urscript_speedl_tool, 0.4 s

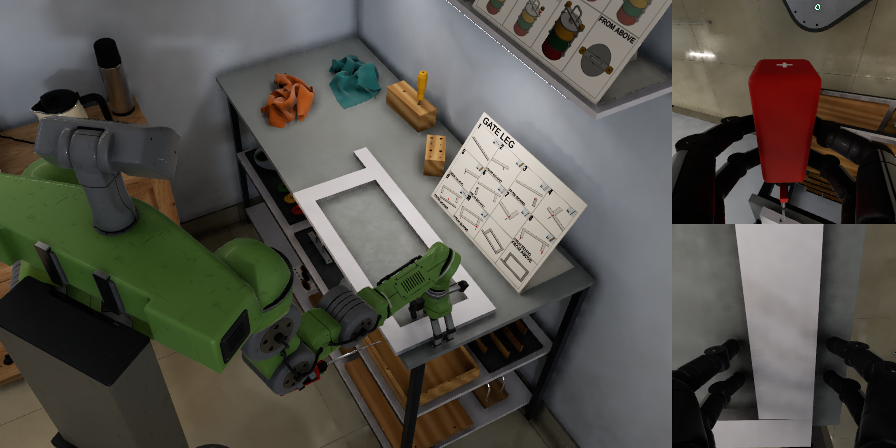R 226 1445 997, 0 100 0, 44 0 -90, 80, tips 18 -48 146, 18 47 146, -18 47 147, -18 -48 147. L -91 1452 864, 40 90 -18, -39 34 85, 34, tips 19 24 145, 18 -26 144, -18 -25 144, -18 25 145. Base. Camera 1463, -1 73 68, 100 1 0

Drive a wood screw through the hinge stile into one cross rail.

speedl(in_tool([0.000, 0.000, 0.000, 0.00, 0.00, 0.00]), a=5) # right
rq_move(93) # right
set_thumb([0.000, 0.000, 0.000]) # right
set_index([0.000, 0.000, 0.000]) # right
set_middle([0.000, 0.000, 0.000]) # right
set_ring([0.000, 0.000, 0.000]) # right
speedl(in_tool([-0.017, -0.011, 0.009, 0.00, 0.00, 0.00]), a=5) # left
rq_move(216) # left
set_thumb([0.000, 0.000, 0.000]) # left
set_index([0.000, 0.000, 0.000]) # left
set_middle([0.000, 0.000, 0.000]) # left
set_ring([0.000, 0.000, 0.000]) # left
set_base([0.000, 0.000, 0.000])
